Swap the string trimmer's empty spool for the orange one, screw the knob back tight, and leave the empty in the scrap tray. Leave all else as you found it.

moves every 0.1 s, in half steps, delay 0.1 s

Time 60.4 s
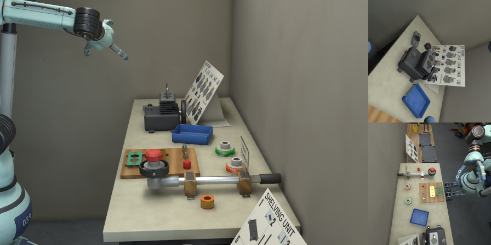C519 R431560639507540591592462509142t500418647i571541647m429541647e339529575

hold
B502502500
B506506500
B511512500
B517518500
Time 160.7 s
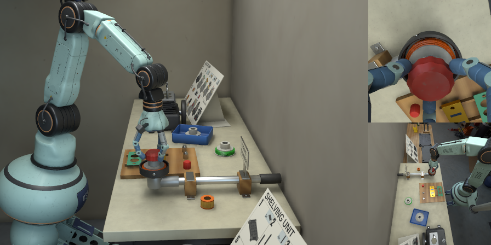C519 R475636565500600500437500578052t500467647i529518647m470517647e413533612

R500500500500508500500t500524489i468481483m531483483
R500500500500546500500t500533483i459475472m540477473
R500500500500588500500i460477473
R500498500500608500500t500531484i459478473m538477475
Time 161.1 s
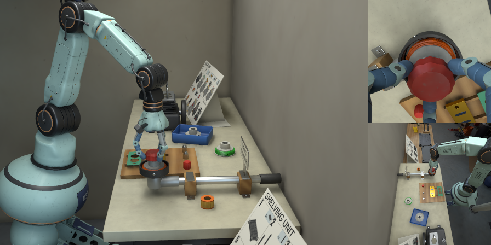C519 R475636565500600500448500586047t500470646i529516647m473516646e413533612

R500498500500610500500i459479473
R500498502500610500500
R502498502500608500500
R502498500500612500500
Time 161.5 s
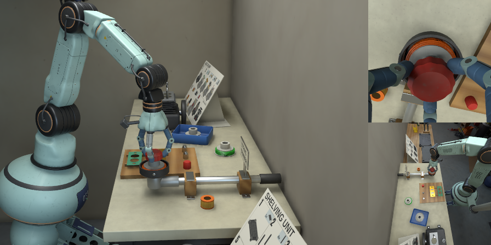C519 R475636565500600500517500599047t500471646i529515646m473517646e413533612

R502498500498612500500i458480473
R504498500498610500500
R504498500500610500500
R504498500500610500500
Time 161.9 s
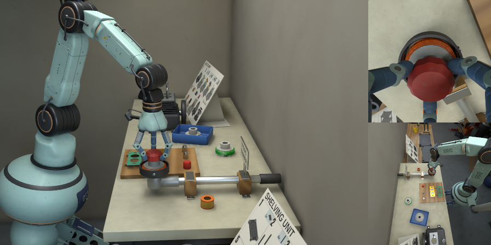C519 R474636565500600500590500544047t500470646i529515646m473516646e413533612

R504498498498610500500
R504498498498608500500i458481473
R504498498498608500500
R504498496498610500500
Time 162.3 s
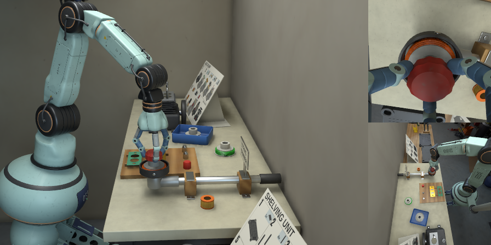C519 R474636565500600500593500463047t500470646i528515646m472516646e413533612

R504498496500610500500
R504498496500608500500
R502498496498610500500
R502498496498610500500i460481475m539479475
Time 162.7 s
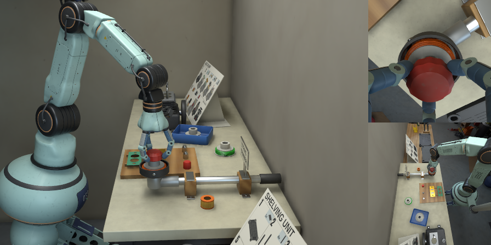C519 R475636565500600501535501406047t500470646i527516646m472515646e413533612

R502498496498608500500
R500498496498610500500
R500498496498610500500
R500498496500610500500
